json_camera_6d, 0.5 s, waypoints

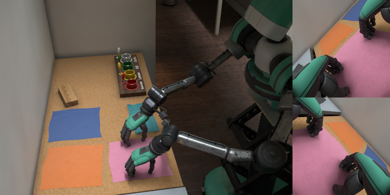R -44 184 1422, 1 83 56, -92 22 -31, 49, tips 15 15 124, 21 79 126, 4 79 125, -13 79 121, -27 81 109. L -17 279 1281, 2 83 56, 100 4 -9, 48, tips 15 -15 125, 21 -79 125, 4 -79 125, -13 -79 122, -28 -81 109. Base. Camera 1763, -1 -83 -56
{"right": {"position": [-0.044, 0.184, 1.422], "rotation": [0.382, 0.513, -0.769, -0.924, 0.224, -0.310], "gripper": 0.049, "thumb": [0.015, 0.015, 0.124], "index": [0.021, 0.079, 0.126], "middle": [0.004, 0.079, 0.125], "ring": [-0.013, 0.079, 0.121], "little": [-0.027, 0.081, 0.109]}, "left": {"position": [-0.017, 0.279, 1.281], "rotation": [0.095, -0.555, 0.826, 0.995, 0.038, -0.089], "gripper": 0.048, "thumb": [0.015, -0.015, 0.125], "index": [0.021, -0.079, 0.125], "middle": [0.004, -0.079, 0.125], "ring": [-0.013, -0.079, 0.122], "little": [-0.028, -0.081, 0.109]}, "base": [0.000, 0.000, 0.000]}

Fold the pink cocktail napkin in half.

{"right": {"position": [-0.043, 0.188, 1.425], "rotation": [0.383, 0.513, -0.769, -0.924, 0.228, -0.308], "gripper": 0.049, "thumb": [0.015, 0.015, 0.124], "index": [0.021, 0.078, 0.125], "middle": [0.004, 0.079, 0.125], "ring": [-0.013, 0.079, 0.121], "little": [-0.027, 0.081, 0.109]}, "left": {"position": [-0.017, 0.284, 1.284], "rotation": [0.094, -0.555, 0.827, 0.995, 0.036, -0.089], "gripper": 0.050, "thumb": [0.015, -0.014, 0.125], "index": [0.021, -0.079, 0.125], "middle": [0.004, -0.079, 0.125], "ring": [-0.013, -0.079, 0.122], "little": [-0.028, -0.081, 0.109]}, "base": [0.000, 0.000, 0.000]}
